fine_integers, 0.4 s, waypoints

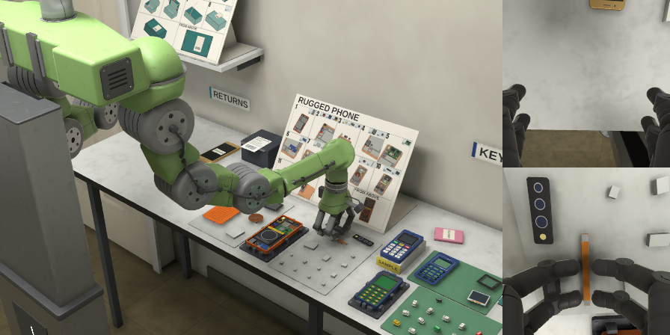R 584 -279 19, 0 0 -100, -100 3 0, 10, tips 18 -13 131, 18 13 130, -18 13 130, -18 -13 131. L 532 357 164, 0 0 -100, 0 -100 0, 126, tips 18 74 147, 18 -74 147, -18 -74 147, -18 74 147. Base. Camera -617 -1088 1077, 63 59 -50, 66 -75 -3
58386,-27856,1889,21861,-22530,-65,984,1843,-1295,13073,1842,1289,13016,-1842,1300,13035,-1842,-1258,13081,53156,35655,16422,-31414,-5,29,12610,1842,7400,14657,1842,-7407,14654,-1842,-7407,14654,-1842,7407,14654,0,0,0

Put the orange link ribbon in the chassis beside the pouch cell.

58460,-27790,451,21855,-22515,-37,882,1843,-1140,13074,1842,1201,13021,-1842,1210,13037,-1842,-1101,13085,53168,35662,16414,-31408,-5,27,12610,1842,7401,14657,1842,-7408,14653,-1842,-7408,14653,-1842,7408,14653,7,1,1
